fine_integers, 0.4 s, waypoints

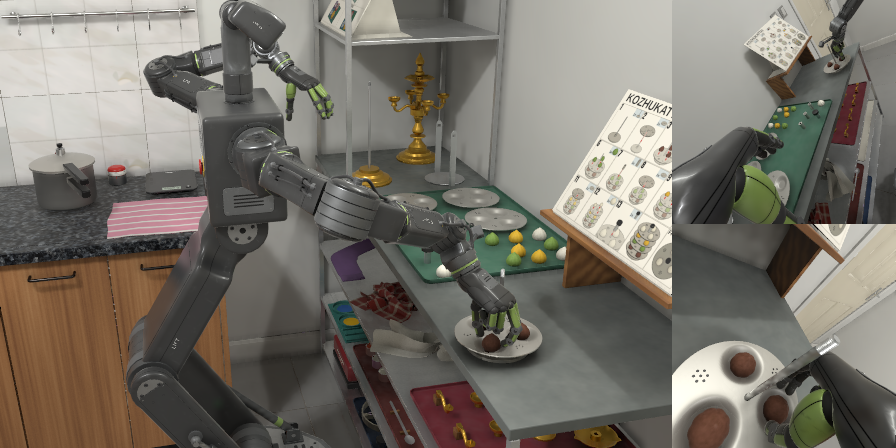R 446 -453 52, 1 -2 -100, 65 -76 2, 40, tips 15 19 124, 24 74 125, 6 74 125, -10 39 64, -22 39 57. L 230 343 313, 12 -11 -99, -72 67 -16, 96, tips 15 12 123, 21 -106 124, 4 -106 125, -13 -107 122, -28 -104 102. Base. Camera -121 -1633 800, 20 91 -37, 98 -22 -1
44596,-45320,5216,29249,10763,-11,3967,1533,1929,12444,2355,7401,12529,598,7390,12523,-1009,3926,6386,-2169,3916,5708,23024,34344,31343,-12294,28144,-2294,9600,1504,1199,12309,2108,-10566,12423,398,-10620,12530,-1253,-10690,12154,-2813,-10437,10222,0,0,0

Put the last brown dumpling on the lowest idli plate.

44156,-45443,9574,29251,10759,-5,3972,1504,1906,12420,2360,7417,12521,595,7398,12519,-1009,4030,6605,-2095,3912,5915,22999,34349,31346,-12296,28145,-2301,9600,1502,1195,12310,2112,-10563,12425,395,-10616,12531,-1257,-10692,12153,-2816,-10435,10223,-4,-9,0
